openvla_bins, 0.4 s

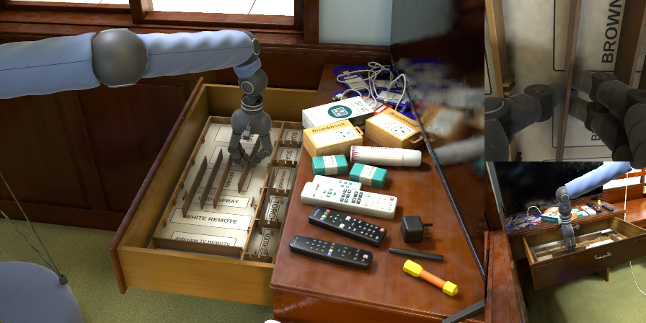R 22 -5 1821, -2 78 63, -97 -17 17, 0, tips 0 -10 176, 15 12 178, -15 11 178. Base. Camera 1823, -7 -79 -61

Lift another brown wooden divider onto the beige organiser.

128 126 126 128 128 128 1 128 142 117 128 116 121 128 117 121 128 128 128
